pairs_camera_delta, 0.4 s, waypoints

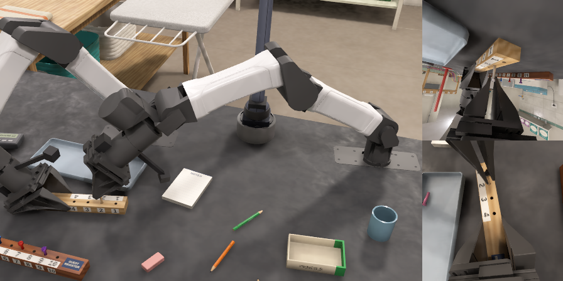R -307 128 991, 60 66 45, -7 61 -79, 34. L -235 110 960, -77 60 22, 24 59 -77, 9. Camera 719, 0 -80 -61

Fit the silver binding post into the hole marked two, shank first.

R: position x=+0 y=+0 z=+0 rotation rx=+0.0 ry=+0.3 rz=+0.2 grip=-10 | L: position x=+0 y=+3 z=+2 rotation rx=+0.0 ry=-0.1 rz=+0.1 grip=-9
